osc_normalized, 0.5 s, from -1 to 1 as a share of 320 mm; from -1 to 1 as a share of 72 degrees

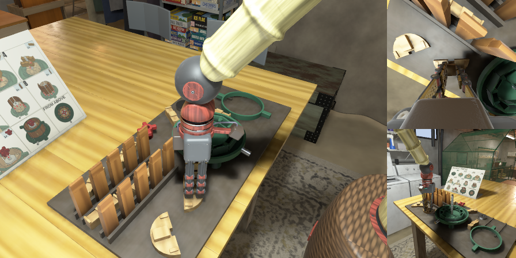R 458 217 47, 0 0 -100, 68 -73 0, 23. Camera 196 548 558, 49 -60 -63, -76 -64 2

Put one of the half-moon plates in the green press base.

[-0.026, -0.072, 0.181, -0.001, 0.000, -0.060, 0.79]
